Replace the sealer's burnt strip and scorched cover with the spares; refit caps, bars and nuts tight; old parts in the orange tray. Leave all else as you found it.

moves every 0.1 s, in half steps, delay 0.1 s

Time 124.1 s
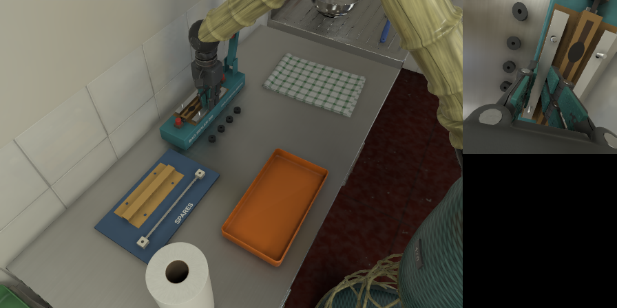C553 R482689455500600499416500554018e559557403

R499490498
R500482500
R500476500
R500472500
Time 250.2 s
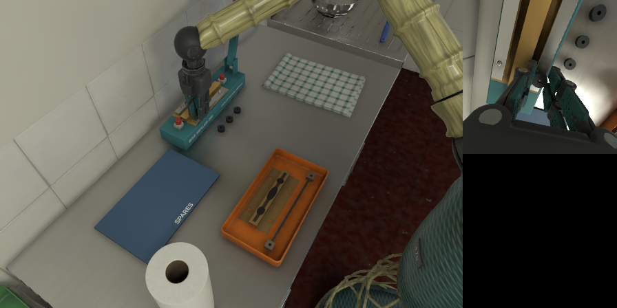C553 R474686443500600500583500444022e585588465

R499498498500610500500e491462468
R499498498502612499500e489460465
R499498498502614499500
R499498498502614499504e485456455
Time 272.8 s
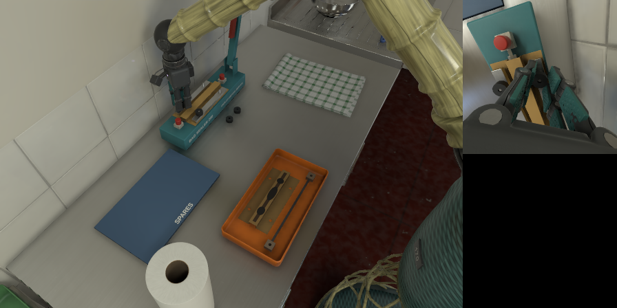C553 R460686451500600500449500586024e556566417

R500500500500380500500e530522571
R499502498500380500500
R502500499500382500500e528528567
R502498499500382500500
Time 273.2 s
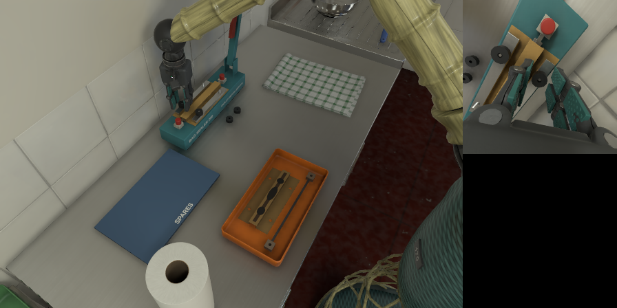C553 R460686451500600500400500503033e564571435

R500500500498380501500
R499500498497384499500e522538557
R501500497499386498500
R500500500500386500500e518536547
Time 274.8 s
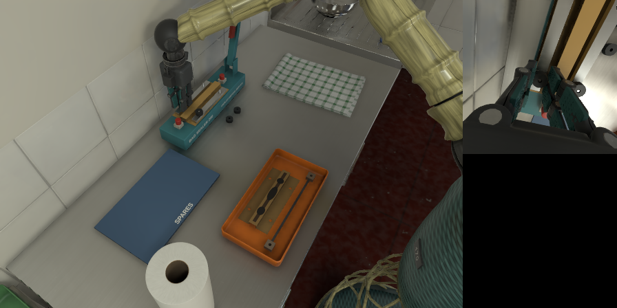C553 R460686451500600500579500439022e574592461

R501498497502608499500
R499498498502610499500e488468468
R499498498502610499500
R499498498502612499500
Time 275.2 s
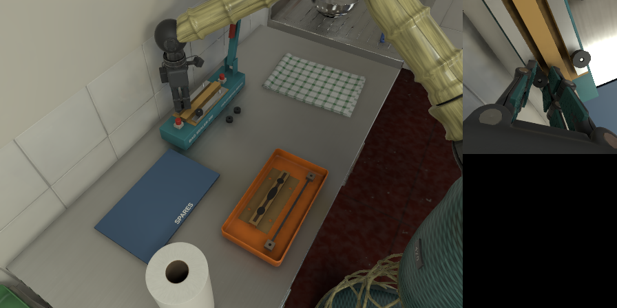C553 R460686451500600500510500400022e572586455

R499498498502614499500e485464458
R499498498502614499500
R499498498502614499500
R499498498502616499500e478466446
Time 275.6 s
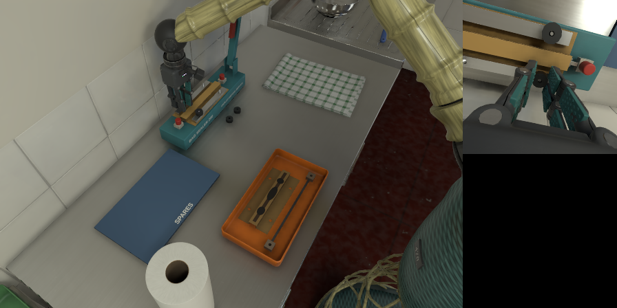C553 R460686451500600500432499427022e569578446

R499498498502618499500
R499498498502620499500
R499498498501620497500e472472436
R499498498501620497500
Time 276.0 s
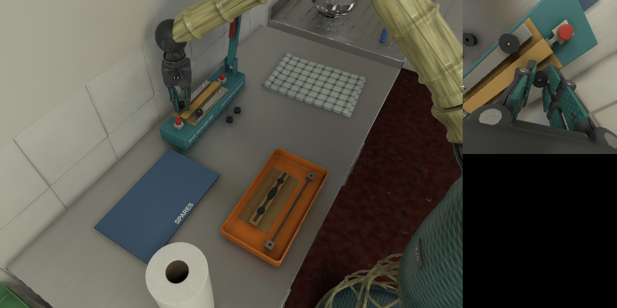C553 R460686451499600499400499506022e564571433

R499498498501618497500e469480430
R499498498501620497500
R499496498502596496500e472490440
R501496497502548496500
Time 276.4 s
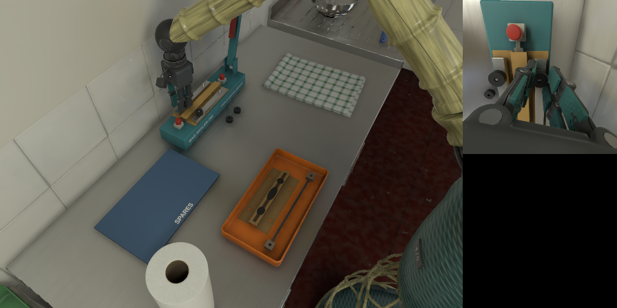C553 R460686451499600499443500582022e558566419

R502496499502514499500
hold
hold
R501496497500450500511
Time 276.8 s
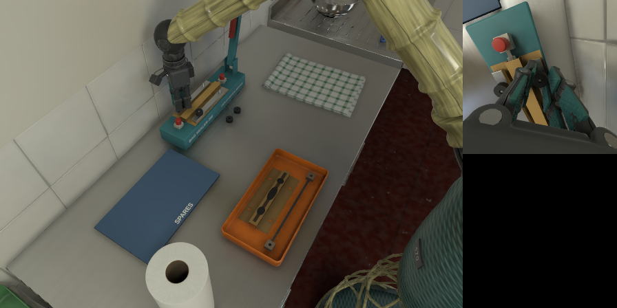C553 R460686451500600500462500593022e556566415

R501496497500400500500
R502498499498382501500e532516571
R500502500498380501500
R500502500500380500500e531526570
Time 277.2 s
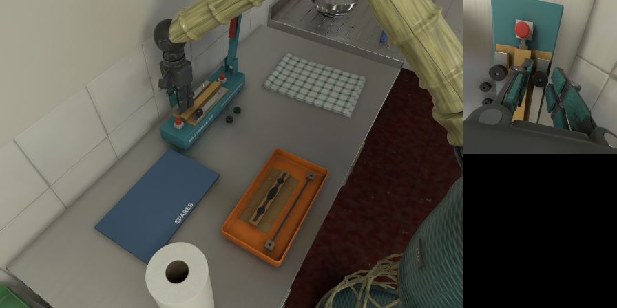C553 R460686451500600500417500556033e560568425

R500500500500380500500
R502498499498382501500
R500498500498382501500e525534559
R500500500500384500500
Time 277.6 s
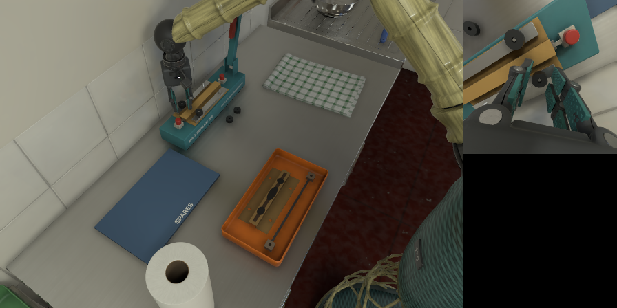C553 R460686451500600500405500470033e566573439

R500500500500386500500e520536551
R501498497500388500500
R501500497500386500500e517538545
R501500497498388501500
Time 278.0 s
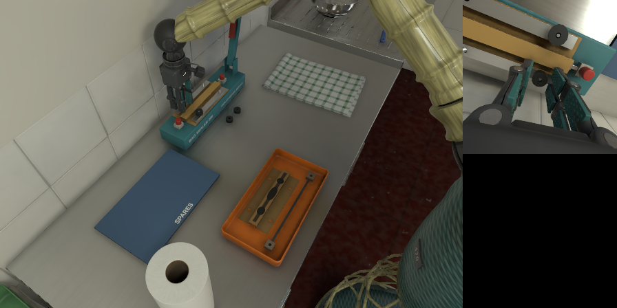C553 R460686451500600500461500408033e570581450

R500500500497392499500
R500500500500394500500e509534532
R499500498500392500500
R502500499500392500500
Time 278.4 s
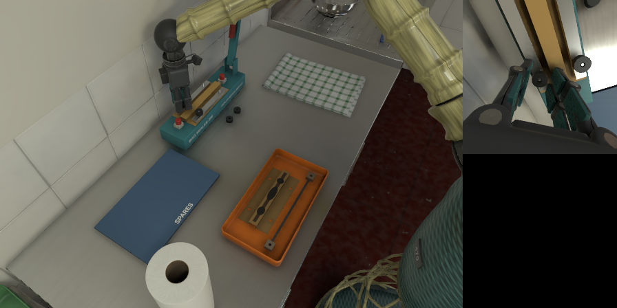C553 R460686451500600500542500409033e573589458

R502500499500392500500e510532524
R501498497498420501482
R499500498498500501500
R499498498500574500500
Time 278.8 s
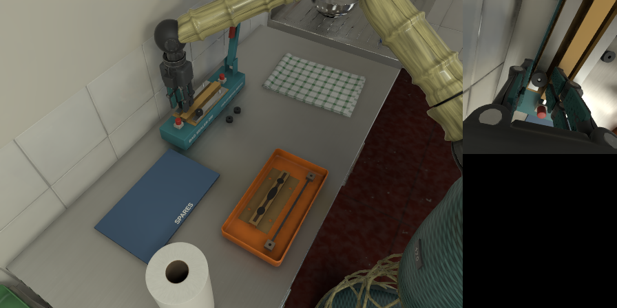C553 R461686451500600500592500461031e575595463

R501498497502604499500e491470477
R501498497502608499500
R501498497502610499500e490468471
R501498497502610499500
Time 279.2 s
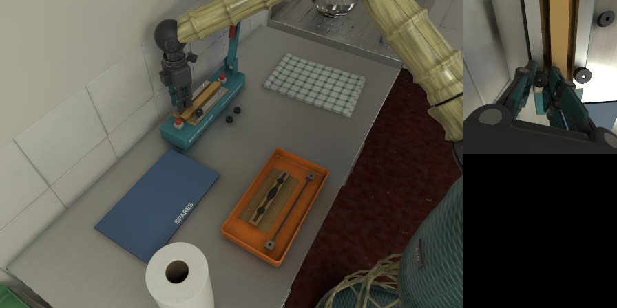C553 R460686451500600500540500408021e573588457

R501498497502610499500
R501498497502614499500e485464462
R501498497502614499500
R501498497502612499500
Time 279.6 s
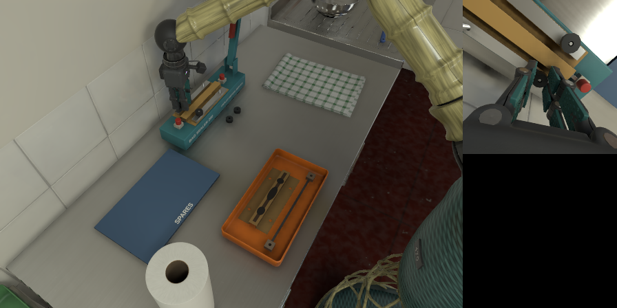C553 R460686451500600500459499409021e570580449

R501498497502616499500e480466449
R499498498502618499500
R501498497501618497500
R501498497501618497500e472470440
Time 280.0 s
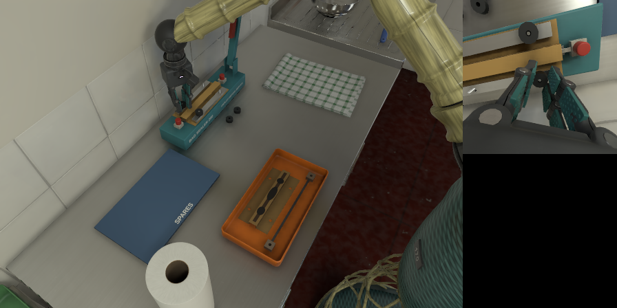C553 R460686451499600500407499463021e567575441

R501498497502618499500
R501498497502620499500e470474432
R501498497501620497500
R501498497501620497500e466484430
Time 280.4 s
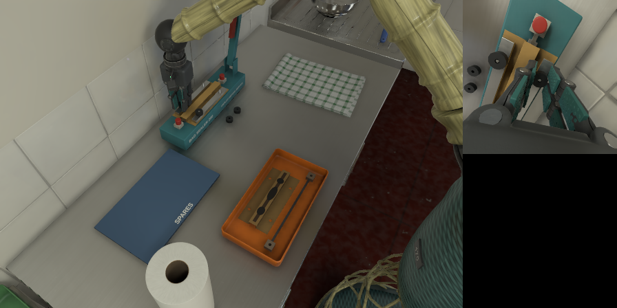C553 R460687451499600500413499549021e561569428

R501498497501596497500
R501498497501550497500
hold
hold
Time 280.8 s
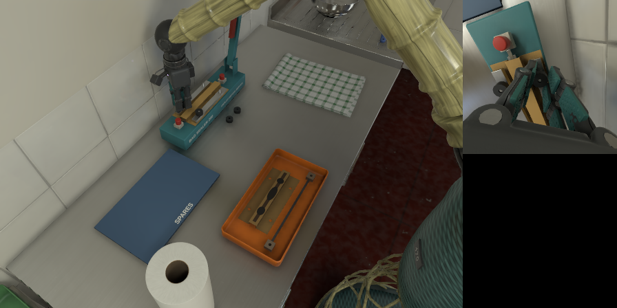C553 R460687451499600500462500593021e556566416

R501498497500450500512
R501498497500402500500e527512558
R502498499500384500500
R501500502500382500500e530522571
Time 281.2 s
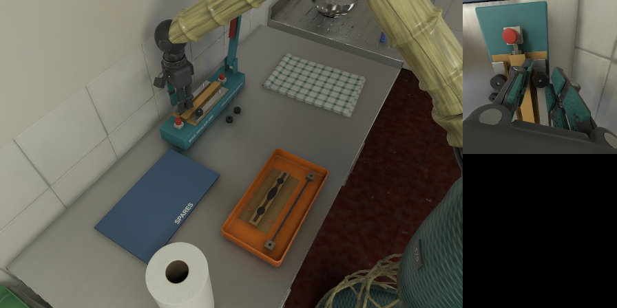C553 R460686451500600500425500566033e560568425

R500500500499382498500
R500498500499384498500e527530565
R500498500498386501500
R500500500498384501500
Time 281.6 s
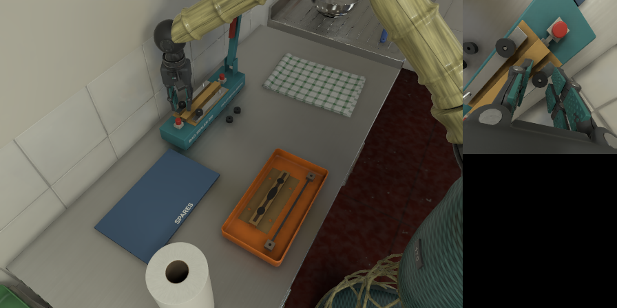C553 R460686451501600500400501495033e565572436

R502500499500386500500e522534554
R499500498500384500500
R499498498498386501500
R501500497498388501500e516536544
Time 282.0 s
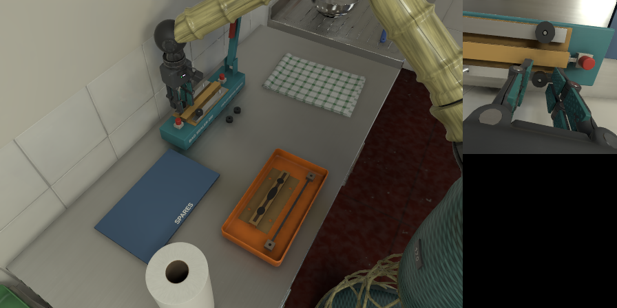C553 R460686451500600500439500421033e569579447

R501500497500390500500
R500500500500390500500e511536535
R500500500500390500500
R502500499500388500500e512536532
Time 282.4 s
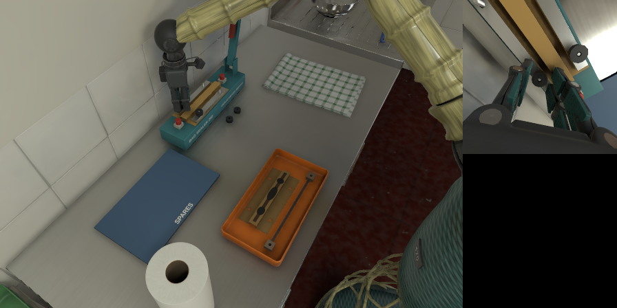C553 R460686451500600500518500402033e573587456

R501498497498390501500
R502500499497392499500
R500500500500394500500e506530522
R499500498500396500500
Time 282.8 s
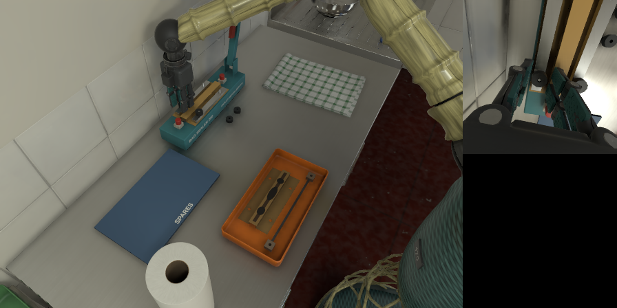C553 R461686451500600500584500446033e575593462

R499498498500430500481
R501498497500510500500e500500500
R501500497500578500500e498484489
R501500497500606500500
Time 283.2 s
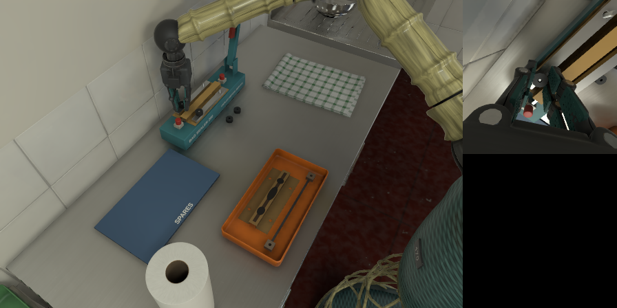C553 R460686451500600500597500476022e575596463

R501500497502610499500e493470476
R501500497502610499500
R502500499502608499504
R502500499502608499500e490468471
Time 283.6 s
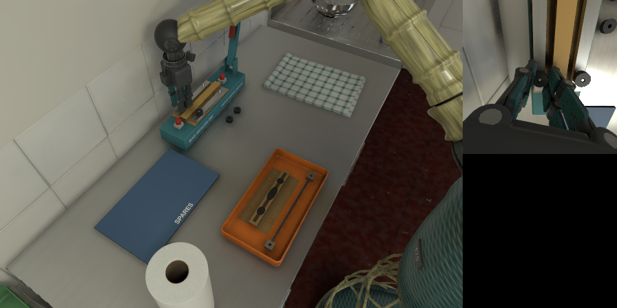C553 R460686451500600500557500418021e574591459

R501500497502608499500
R501500497502610499500
R501500497502612499500e485466462
R501500497502614499500
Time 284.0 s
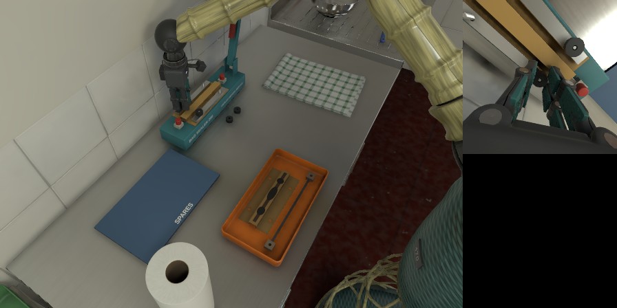C553 R460686451499600500469500405021e571582451

R501500497502612499500
R501500497501608497500e480468454
R501498497501592497500
R501498497502580499500
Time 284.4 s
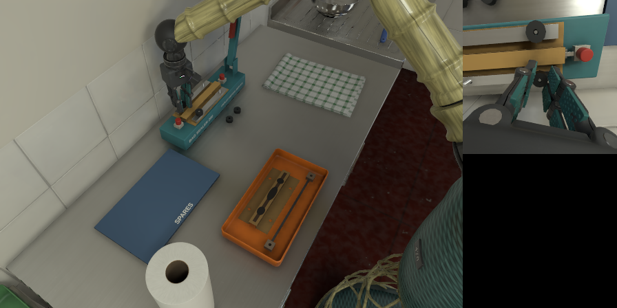C553 R460686451499600500414499449021e568576444

R501498497502574499500e482480462
R501498497502574499500
R501498497501574497500
R501498497501574497500
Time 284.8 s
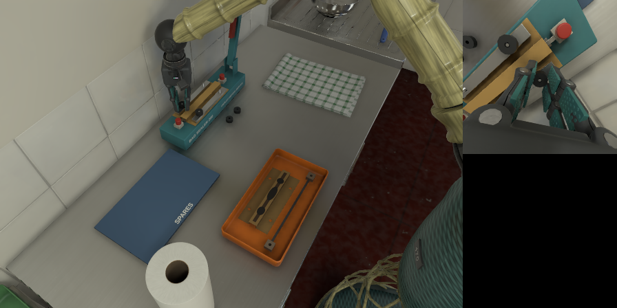C553 R460686451499600500400499505021e565572435

R501498497502574499500e482486462
R501498497502574499500
R501498497500574500500
R501498497500568500500
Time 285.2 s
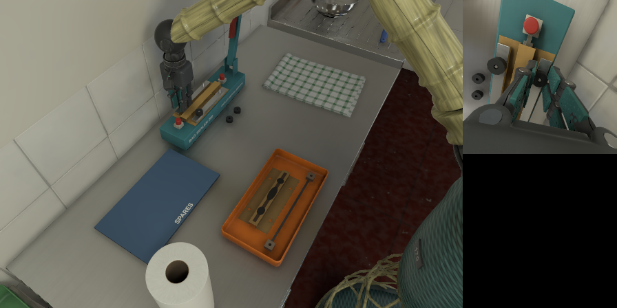C553 R460686451500600500417500556021e561568427

R501498497500478500500e505504513
hold
hold
hold
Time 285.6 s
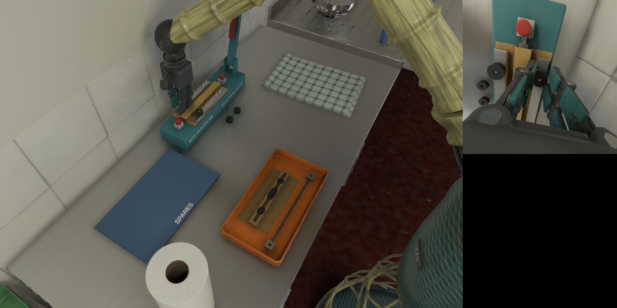C553 R460686451499600500421499561022e561568426

hold
R499500498501498497512
R501496497
R499484498
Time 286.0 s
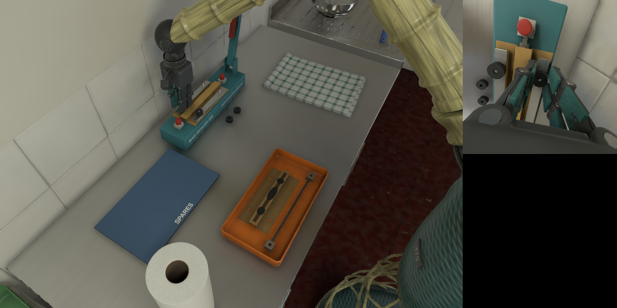C553 R460686451500600500420500560028e560568426

R504470500500498500500
R521468500500490500500
R541474499500476500500
R559482498500446500500e565476543
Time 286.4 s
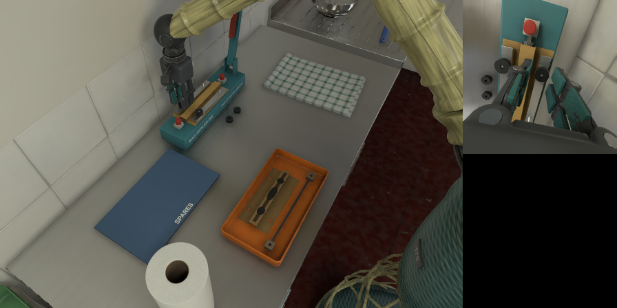C553 R462682451500600500418500557034e563565425

R571490498498420501500
R575498502497406499500
R576500500499402498500e581498571
R577500497499400498500e585506573
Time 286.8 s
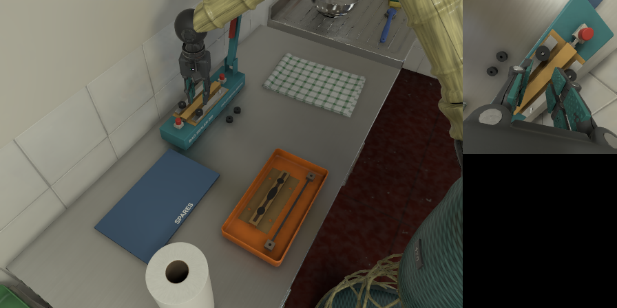C553 R477680451500600500400500508034e579561437

R575502498499400498500e584514572
R570512501499404498500e575526570
R558524501499410498500e562532563
R538540498499434498500e532534546
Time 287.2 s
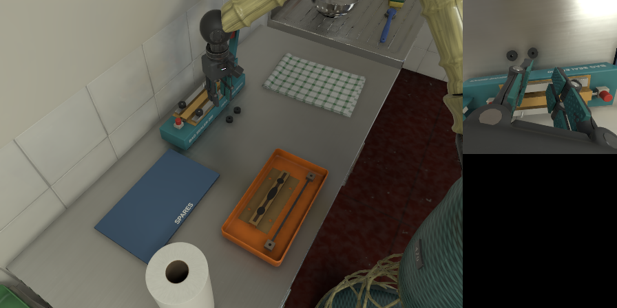C553 R493681451500600500421500438034e596564452

R518552499499462498500
R505550497500484500500
R501538497500494500500
R501520497
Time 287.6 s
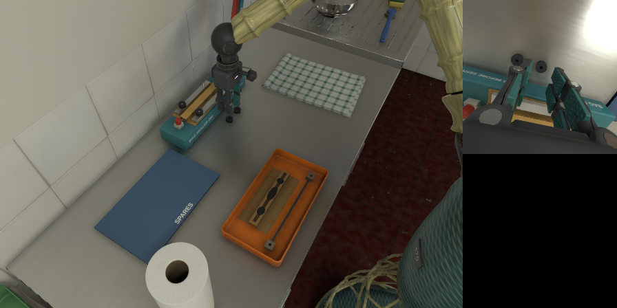C553 R498691451500600500447500415034e599570459

hold
hold
R501508497500502500500
R501520495500504500500
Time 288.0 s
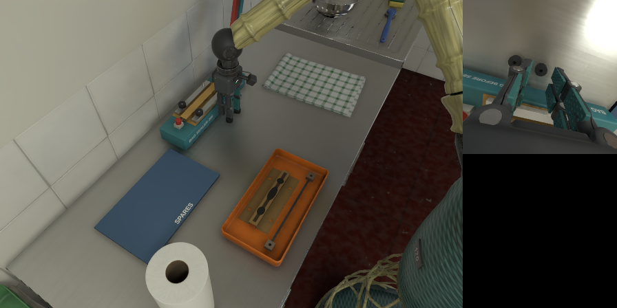C553 R498693451500600500447500415034e598571459

R501532497
R502538499e486516508
R502534499
R500524500
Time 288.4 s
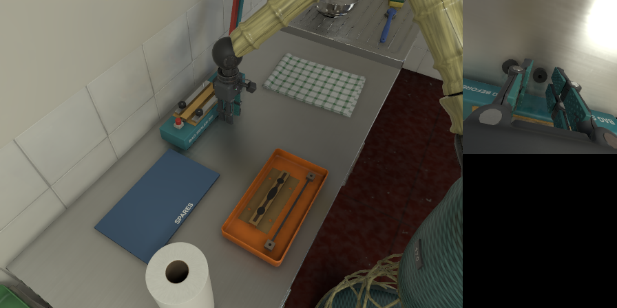C553 R498701451500600500446500416034e594574460

R501512497
hold
hold
R500498500500500500481
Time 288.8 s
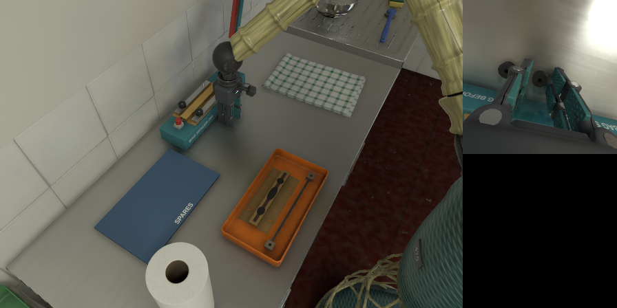C553 R498703451500600500446500416034e594574460

R500500500
hold
hold
hold
hold
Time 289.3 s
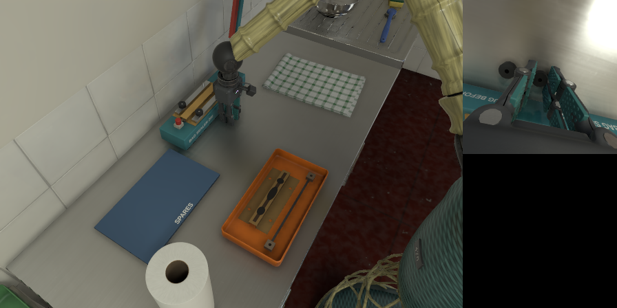C553 R498703451500600500446500416022e594574460

R499484498
R499466498500498500500
R499448498500488500500e527488503
R502438499500474500500e536492509
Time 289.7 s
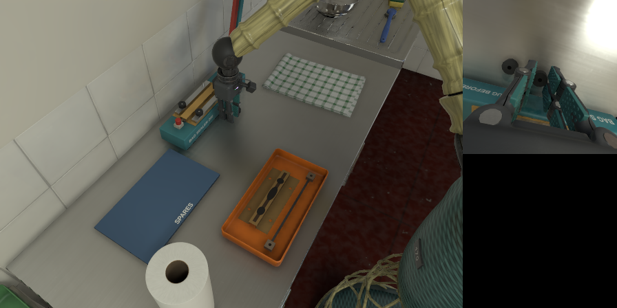C553 R498698451500600500447500415022e595573460

R500432500500448500500e542502520
R498434501500424500500e539514528
R488446512500408500500e529530534
R477460525499402498500e514542536
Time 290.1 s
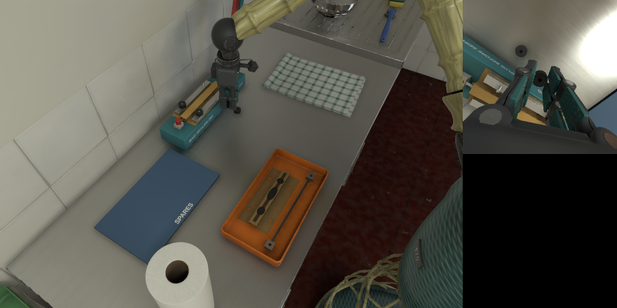C553 R498684451500600500490500401022e604573464

R468478537499404498500e501558541
R462488546500406500500e491558536
R459496549498408501500e482550524
R459498549498408501500e478544518
